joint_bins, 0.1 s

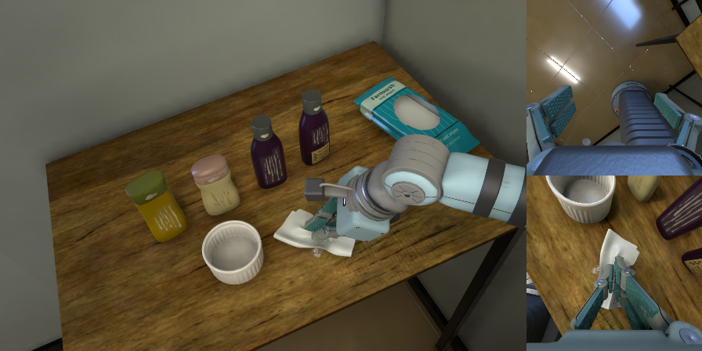R joints 4 31 84 31 -59 160, 438 -396 25, 50 -2 -86, 25 -95 17, 2. L joints 68 0 46 0 -114 0, 551 212 261, 0 0 -100, 0 -100 0, 120. Torso joints 383. Camera 312 -74 614, 34 -52 -78, -91 -39 -14

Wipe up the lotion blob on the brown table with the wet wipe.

129 129 133 128 123 131 0 127 128 130 128 127 128 255 128
